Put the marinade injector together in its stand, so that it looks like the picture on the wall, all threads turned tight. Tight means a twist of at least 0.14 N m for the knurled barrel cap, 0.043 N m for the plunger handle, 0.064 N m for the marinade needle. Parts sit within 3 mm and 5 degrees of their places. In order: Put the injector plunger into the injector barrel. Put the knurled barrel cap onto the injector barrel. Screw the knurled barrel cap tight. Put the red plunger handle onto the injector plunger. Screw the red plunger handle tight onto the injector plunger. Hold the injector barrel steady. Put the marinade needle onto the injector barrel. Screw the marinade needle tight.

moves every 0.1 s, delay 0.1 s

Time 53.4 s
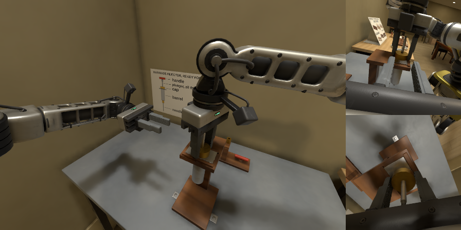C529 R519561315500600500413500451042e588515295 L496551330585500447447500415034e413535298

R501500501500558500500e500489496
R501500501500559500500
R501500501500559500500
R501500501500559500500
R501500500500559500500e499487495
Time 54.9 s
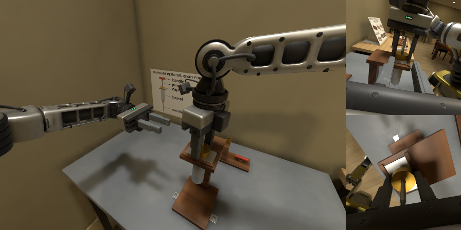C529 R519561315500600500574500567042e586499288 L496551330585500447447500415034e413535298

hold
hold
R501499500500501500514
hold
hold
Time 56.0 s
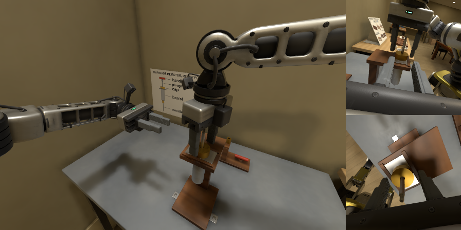C529 R519556315499600500576500565056e586497287 L496551330585500447447500415034e413535298

R526468482
R539483474500498500496
R546501470500497499500e544508470
R549517475499496499500e545518471
R550527488499495500500e542528474
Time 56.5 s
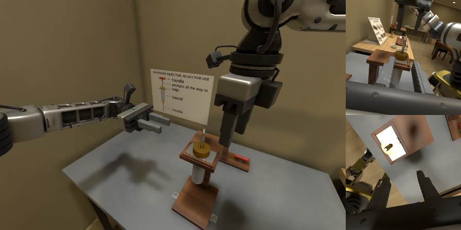C529 R537545303500600501574500568051e605498272 L496551330585500447447500415034e413535298

R547535505499495500496
R540539521500495499500
R532539533500494499500
R526538540500494500500
R522538544500494500497
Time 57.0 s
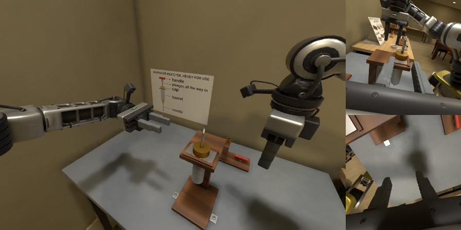C529 R559564312500600500566501575047e616513269 L496551330585500447447500415034e413535298

R520538546500494500500e492511518
R519537547501494499500
R518536547501495499500
R518537548501495500500
R518537548501495500500
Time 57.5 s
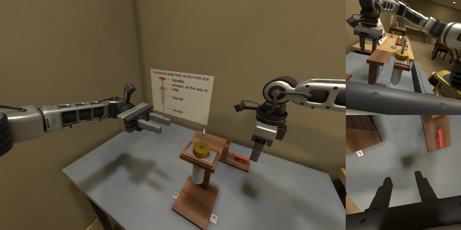C529 R569582333500600499559501581044e612519277 L496552330585500447447500415034e413535298

R518537548501496500500
R517536547501497500500
R514537541501497500500
R509538530
R505533519
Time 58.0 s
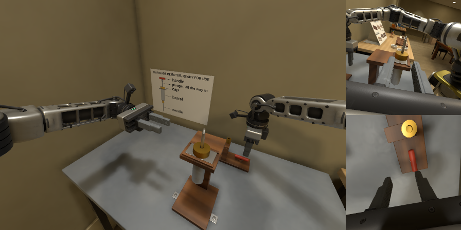C529 R579605359500600499553501585044e597534293 L496552329585500447447500415034e413535298

R501524509
R498513504
hold
R499501501
hold
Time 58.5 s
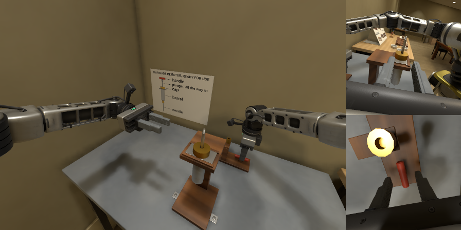C529 R580614362500600499553500585044e594538295 L496551330585500447447500415034e413535298

hold
R499504500500500500494
R499509500500500500488
R499511500
R500510500500500500494
R500506500
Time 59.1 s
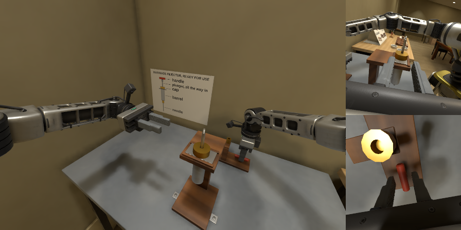C529 R580617362500600499553500585032e593540295 L496552330585500447447500415034e413535298

R500502500501500500483
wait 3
R500500500500500500495
hold
L501500500
R500494500 L504500497
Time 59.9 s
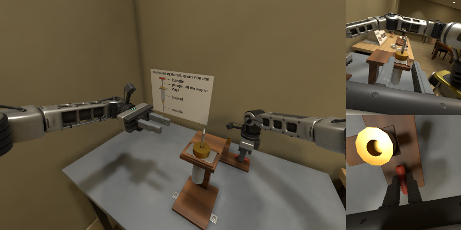C529 R580619362500600500553500585014e594540295 L496551330585500447447500415034e413535298

R500487500 L509500494500500500497
R500475500e504484499 L516500489
R498465499499499500500e504480497 L523500486
R494457495499494500500e507475494 L526499484
R489453491500488500500 L526499484500500500495
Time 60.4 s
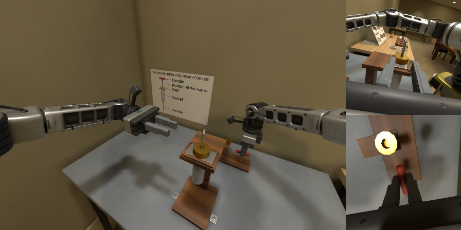C529 R579606362500600500551500586014e596531293 L504551324585500447447500415031e414535298

R482450486500481501500 L525499484
R477450482499474500500 L525501484500500500497
R475450480499467500500 L525500484
R475450480500462500500e504488495 L524500485e508498503
R475452481500459500500e500478493 L519500488e507497503
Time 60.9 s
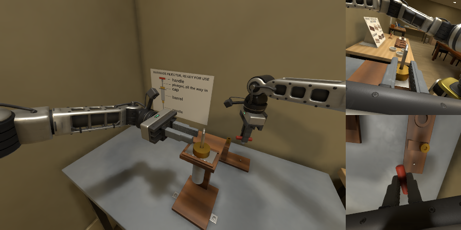C529 R568579353500600500507500600014e601520288 L517551316585500447447500415023e418535300

R475455481499458500500 L513500492
R473457479499457500500 L505500496
R472461478499457500500 L501500499500500500477
R469463476500458501500
R465465474500458501500
